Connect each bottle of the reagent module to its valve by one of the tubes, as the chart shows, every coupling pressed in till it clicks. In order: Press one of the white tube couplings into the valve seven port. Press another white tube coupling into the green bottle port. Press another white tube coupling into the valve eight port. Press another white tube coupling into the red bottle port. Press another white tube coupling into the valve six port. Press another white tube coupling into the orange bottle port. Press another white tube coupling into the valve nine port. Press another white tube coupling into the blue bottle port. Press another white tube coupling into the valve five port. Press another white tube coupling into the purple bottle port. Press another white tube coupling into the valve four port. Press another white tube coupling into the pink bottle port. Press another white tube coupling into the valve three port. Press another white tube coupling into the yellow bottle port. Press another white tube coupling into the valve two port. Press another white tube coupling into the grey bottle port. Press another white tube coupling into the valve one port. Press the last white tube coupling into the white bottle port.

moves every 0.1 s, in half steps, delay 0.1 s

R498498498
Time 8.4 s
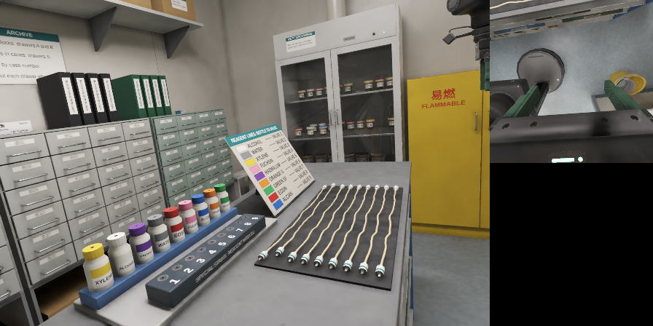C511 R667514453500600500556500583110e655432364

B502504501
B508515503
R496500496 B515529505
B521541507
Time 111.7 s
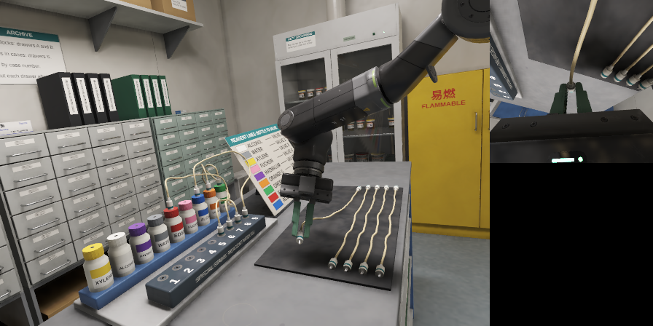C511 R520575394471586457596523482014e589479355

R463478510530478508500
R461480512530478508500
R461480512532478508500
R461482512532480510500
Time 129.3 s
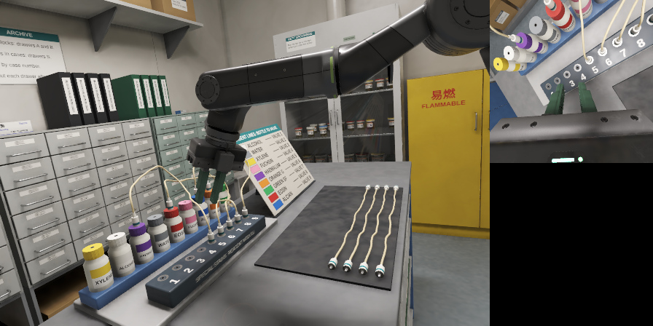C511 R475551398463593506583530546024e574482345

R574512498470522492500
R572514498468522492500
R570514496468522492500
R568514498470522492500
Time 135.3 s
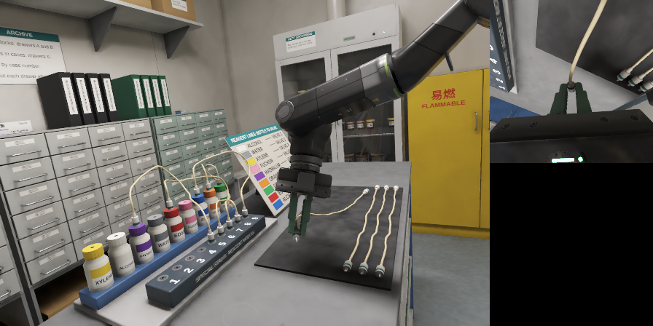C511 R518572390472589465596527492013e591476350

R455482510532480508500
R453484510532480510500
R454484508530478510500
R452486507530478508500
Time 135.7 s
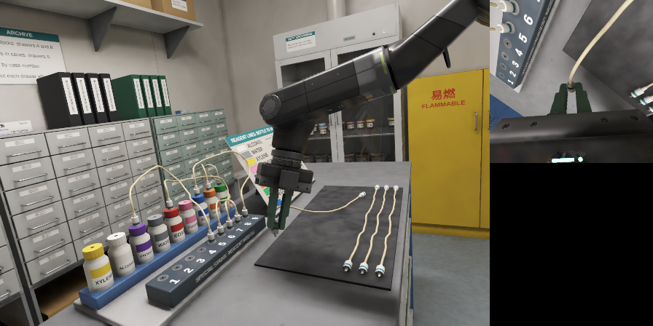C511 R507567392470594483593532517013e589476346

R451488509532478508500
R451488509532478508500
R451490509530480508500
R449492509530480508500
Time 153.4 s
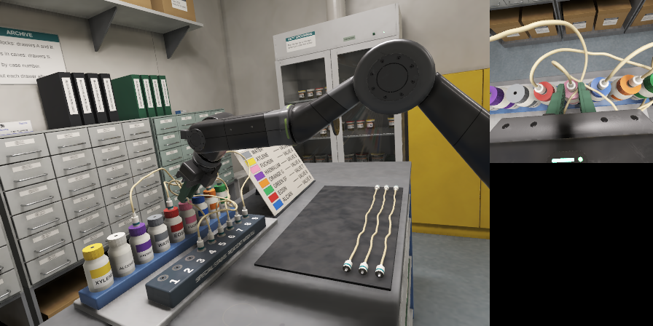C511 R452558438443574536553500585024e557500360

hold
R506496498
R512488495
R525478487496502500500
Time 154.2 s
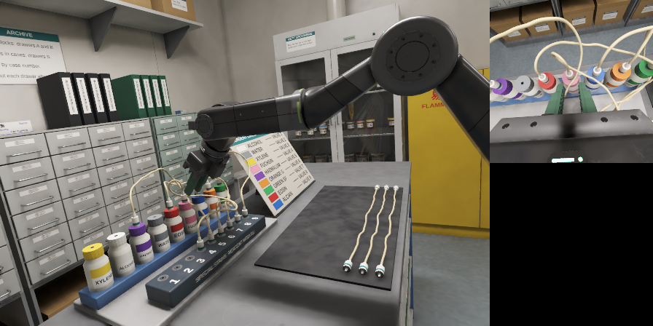C511 R460553434446577533557505582024e563493357

R564486471470520492500
R566492471468522492500
R566496469468522492500
R566498469470522492500
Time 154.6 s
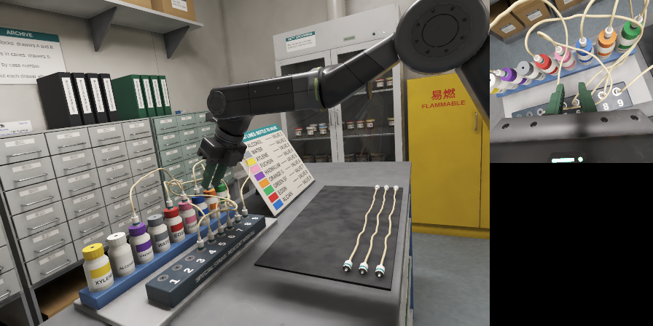C511 R473550428454586523570518570024e571487355

R566502471470520492500
R566504471468520492500
R566506471468522492500
R564510469470522492500
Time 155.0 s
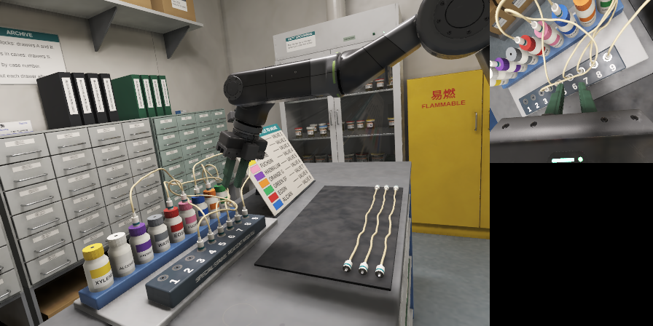C511 R487550422462592510581528552024e578483354

R564510471470522492500
R564512471468520492500
R564512471468520492500
R564514471470522492500
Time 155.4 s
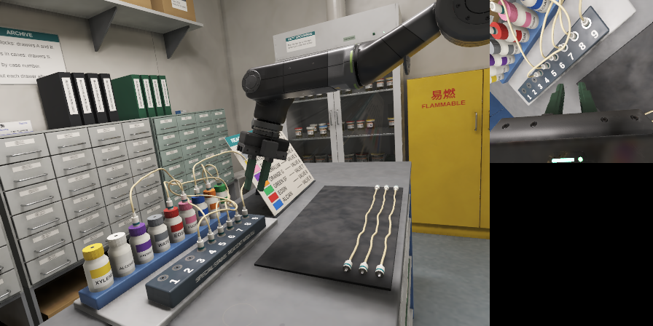C511 R501553415467594494589533531024e584480353

R564514471470522492500
R562516471470520492500
R560518471470520492500
R560520471468522492500
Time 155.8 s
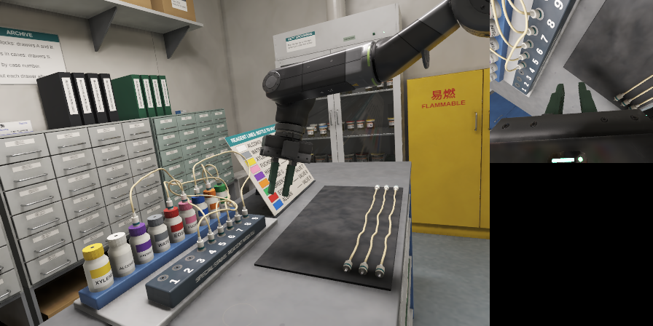C511 R513556410470593480594533511024e590477353

R560520471468522492500
R558520471470520492500
R556522471470520492500
R556524471470522492500
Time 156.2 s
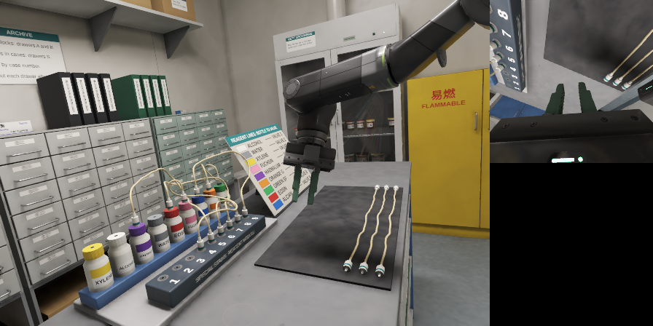C511 R527561404470588462595526486024e595476354

R554526471470522492500
R552528471470520494500
R550532471470520492500
R544534472470520492500
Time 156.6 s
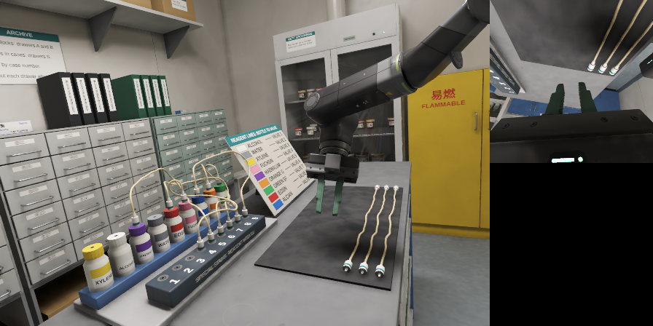C511 R537566398468580450593517468024e599476356

R536536472472520493500
R525534475476516495500
R513526483484512497500
R505516490490506497500
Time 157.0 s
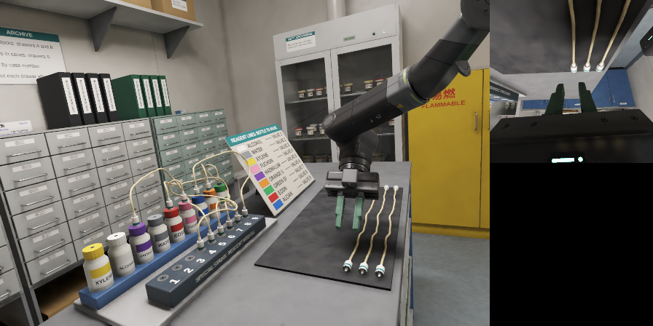C511 R546575392463569438587503451024e600477361

R502504494
hold
hold
hold
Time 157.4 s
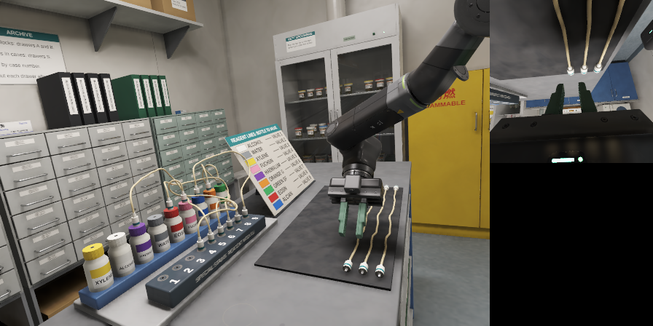C511 R547577391462567436586500448024e599478362

hold
R500500498
R500502498
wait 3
R491506485
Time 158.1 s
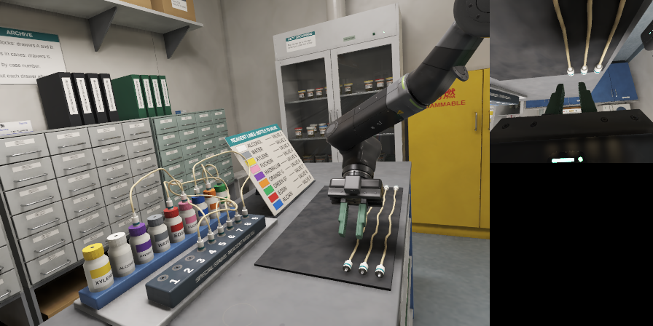C511 R547577391462567436586500448024e599478362

R481516471
R476526465500498500500
R478534467
R485536477500498500500
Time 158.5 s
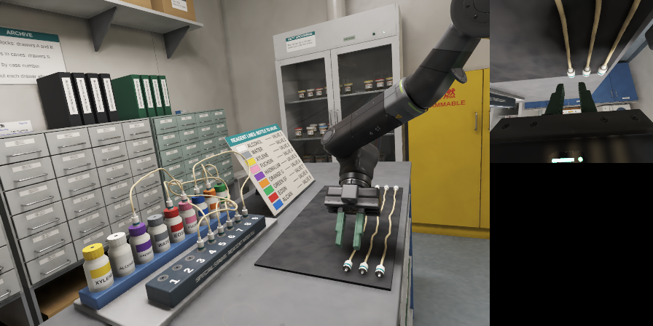C511 R543581385462567436586500449024e597478362

R495530490
R500522498
R502516498
R502510498
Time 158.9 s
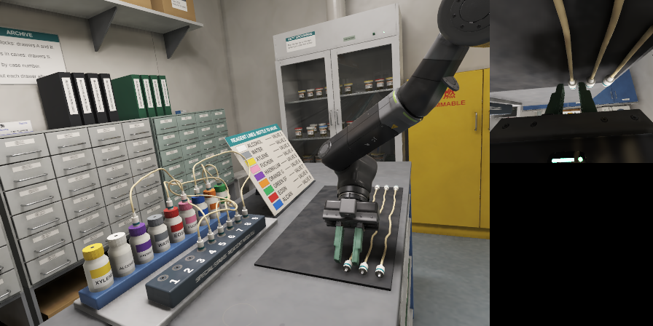C511 R541588383463567435586499450024e594480364

hold
hold
R502498498502500500476
hold
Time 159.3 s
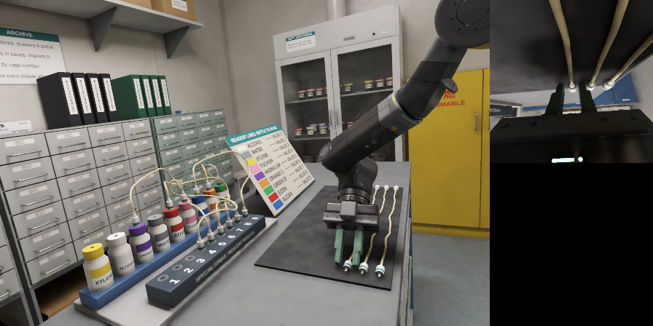C511 R541589383463567436586500450024e593481365

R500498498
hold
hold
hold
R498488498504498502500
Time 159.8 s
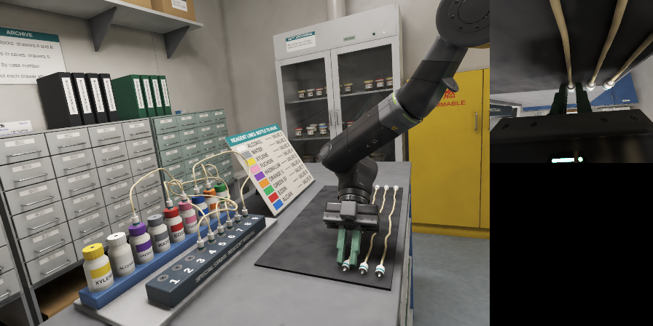C511 R541589383463567436586500450014e593480364

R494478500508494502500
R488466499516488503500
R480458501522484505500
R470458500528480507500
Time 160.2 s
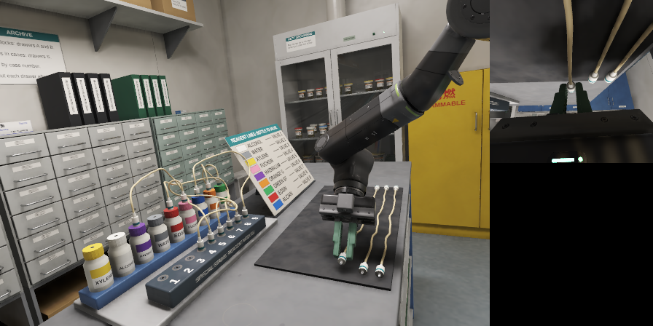C511 R539583384465572440589506456014e594478360

R462462502530478508500
R458468502530478508500
R456470502532480508500
R452474503532480508500
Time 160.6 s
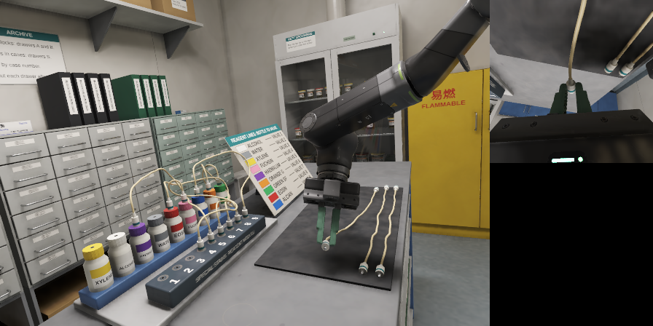C511 R531576384470582451595519473013e595475352

R450474503530478508500
R448478503530478508500
R448480503532478510500
R448482505532478510500
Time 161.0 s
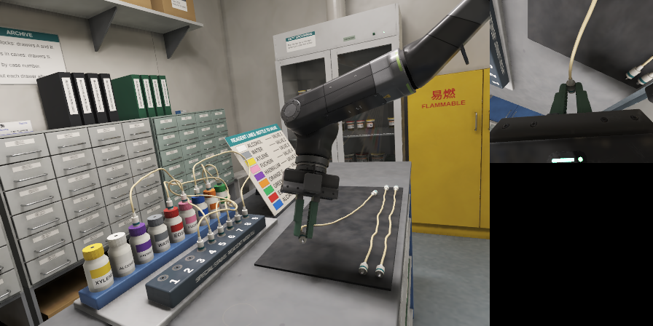C511 R519571385472590466596528495013e594474346

R448482505532478508500
R446484505530478508500
R444486503530478508500
R444488505532480510500
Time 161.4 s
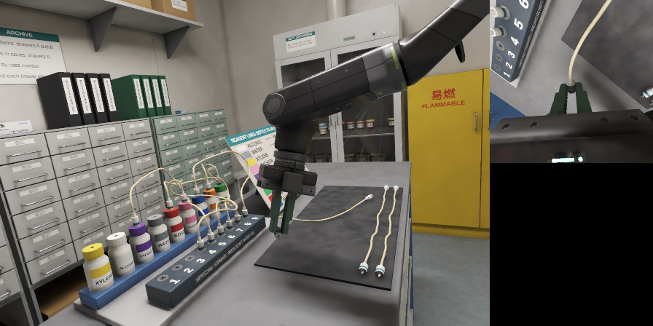C511 R507567387471594483593532518013e591474343

R444488505532480510500
R444488507532478508500
R444490507532478508500
R444492507530478508500
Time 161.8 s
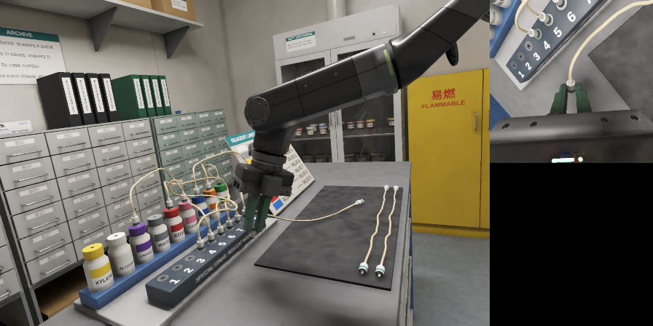C511 R494565388467594500586531540013e587476340

R444492507530478510500
R442494507532478510500
R442498507532480508500
R442500507532480508500
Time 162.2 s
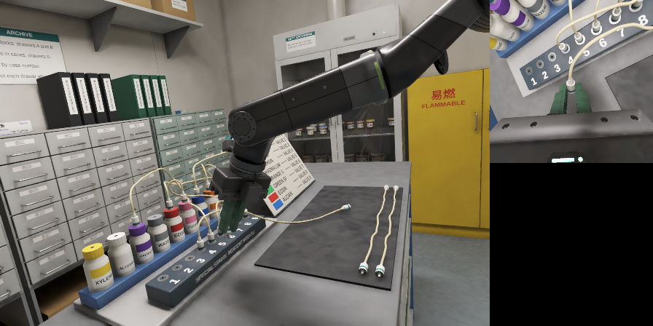C511 R481564390460590515576524560013e581478339

R443504509532478510500
R445508509530478510500
R449512511530478508500
R453518512530480508500
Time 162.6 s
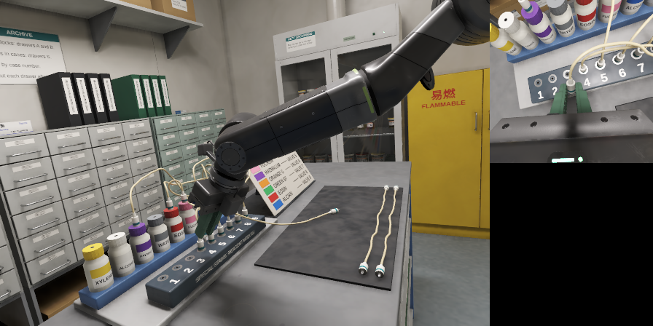C511 R469566392451583527564513576013e574481338

R461522510526482507500
R474518509520486507500
R486512507514490505500
R496504504
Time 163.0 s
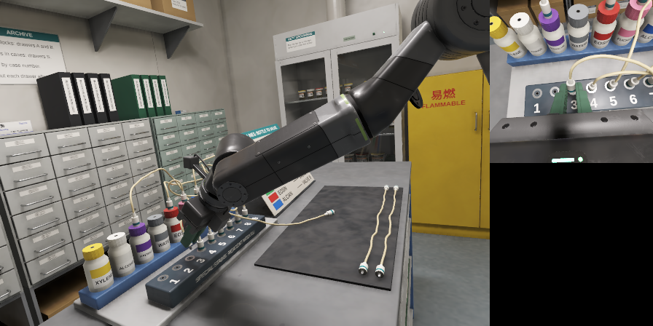C511 R461570394444575535554501584013e568484338

R500500502
hold
hold
hold
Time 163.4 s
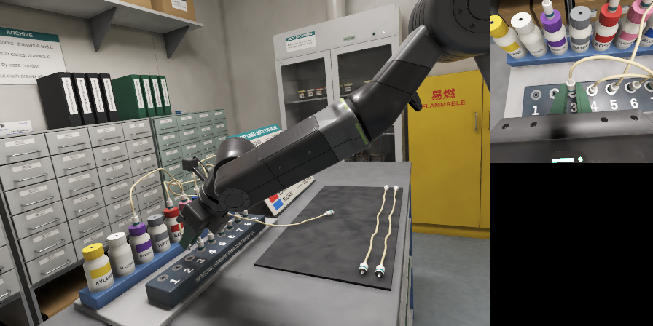C511 R460571394443574535553500585013e568485339

hold
hold
R504498500
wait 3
R502498502506506504500
R502498502510510509500
R502500500511514513500
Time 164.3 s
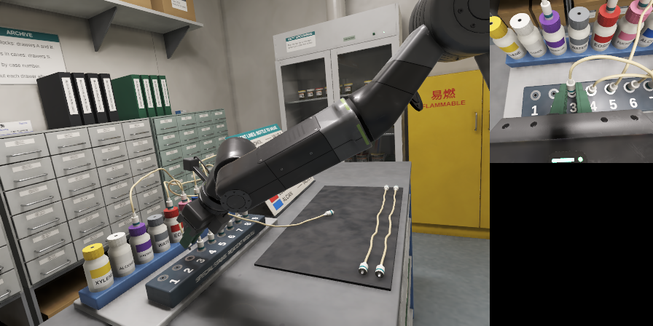C511 R460571394443573537554500584013e568485338

R502500502513516517500
R500502500513516519500
R500504498513516519500
R500502496513518519500
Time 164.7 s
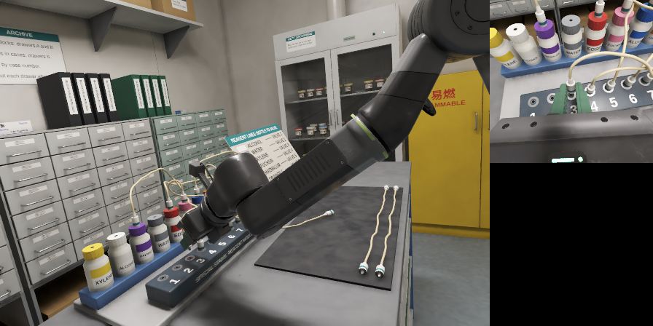C511 R460571395441563551564498577013e567485339

R502500498513516517500
R500498498511510513500
R500498500506506508500
hold
